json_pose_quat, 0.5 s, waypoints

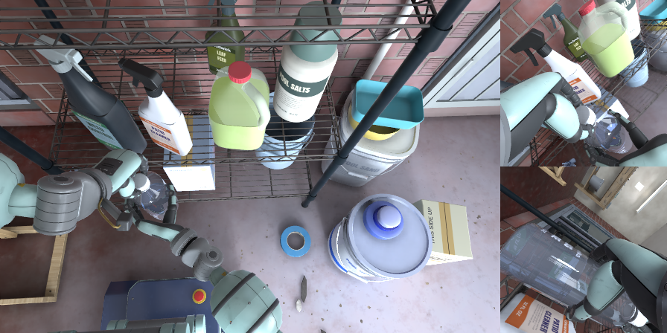R 498 -28 91, 99 17 0, -17 99 0, 63, tips 16 3 125, 22 80 125, 5 81 125, -12 82 122. L 482 -31 194, 0 0 -100, -96 28 0, 13, tips 15 -29 124, 14 -71 125, 6 -45 63, -10 -43 56. Camera 261 -227 793, 38 -6 -92, -6 -100 4
{"right": {"position": [0.498, -0.028, 0.091], "rotation": [0.705, -0.059, 0.704, 0.059], "gripper": 0.063, "thumb": [0.016, 0.003, 0.125], "index": [0.022, 0.080, 0.125], "middle": [0.005, 0.081, 0.125], "ring": [-0.012, 0.082, 0.122]}, "left": {"position": [0.482, -0.031, 0.194], "rotation": [0.001, -0.602, 0.798, 0.000], "gripper": 0.013, "thumb": [0.015, -0.029, 0.124], "index": [0.014, -0.071, 0.125], "middle": [0.006, -0.045, 0.063], "ring": [-0.010, -0.043, 0.056]}}

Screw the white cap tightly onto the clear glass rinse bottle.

{"right": {"position": [0.498, -0.028, 0.093], "rotation": [0.704, -0.059, 0.705, 0.060], "gripper": 0.048, "thumb": [0.013, 0.040, 0.121], "index": [0.021, 0.056, 0.120], "middle": [0.004, 0.068, 0.122], "ring": [-0.012, 0.075, 0.121]}, "left": {"position": [0.481, -0.027, 0.191], "rotation": [0.059, -0.262, 0.963, 0.015], "gripper": 0.000, "thumb": [0.016, -0.050, 0.117], "index": [0.018, -0.051, 0.119], "middle": [0.006, -0.045, 0.062]}}
